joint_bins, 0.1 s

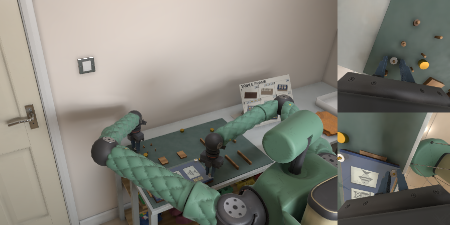R joints 91 31 -96 131 -94 85 -19, 513 8 60, 0 0 -100, -87 -49 0, 18. L joints 101 36 -117 79 102 -72 -36, 925 254 26, 0 0 -100, -97 -25 0, 33. Torso joints 499. Base. Camera -443 774 1188, 74 -40 -53, -47 -88 1

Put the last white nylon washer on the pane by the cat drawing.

128 128 128 128 128 128 128 31 128 128 128 128 128 128 128 35 128 128 128 128
